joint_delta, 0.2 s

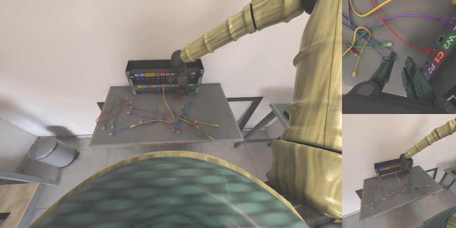R joints 124 22 40 106 -69 -61 -22, 710 -120 112, -1 -20 -98, 100 -8 0, 27. Torso joints 734. Base. Head -3 54. Camera 124 -4 673, 59 -3 -81, -5 -100 0

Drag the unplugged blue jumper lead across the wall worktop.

R510500477532409499370500 B500500500
